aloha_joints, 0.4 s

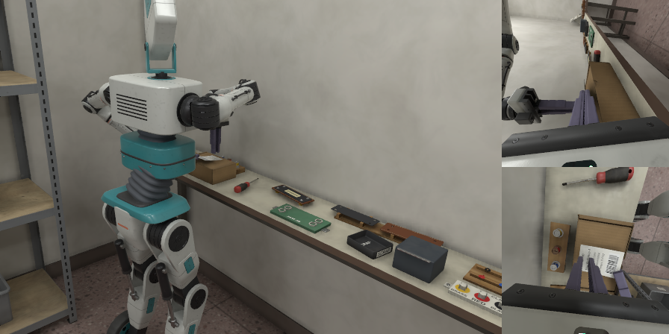R joints 96 -9 -107 66 -77 76 -12, 461 96 917, 0 0 -100, -99 10 0, 14. L joints 35 73 -87 110 23 36 -56, 371 133 896, 39 -91 -11, -23 2 -97, 0. Torso joints 390. Base. Camera -912 -1180 1518, 74 57 -34, 62 -78 4
[0.606, 1.275, -1.519, 1.916, 0.403, 0.623, -0.986, 0.00, 1.680, -0.150, -1.868, 1.152, -1.341, 1.333, -0.211, 0.11, 0.390, 0.000, 0.000, 0.000]

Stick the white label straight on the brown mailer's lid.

[0.607, 1.276, -1.519, 1.917, 0.403, 0.622, -0.984, 0.00, 1.640, -0.166, -1.892, 1.132, -1.364, 1.302, -0.210, 0.11, 0.390, 0.000, 0.000, 0.000]
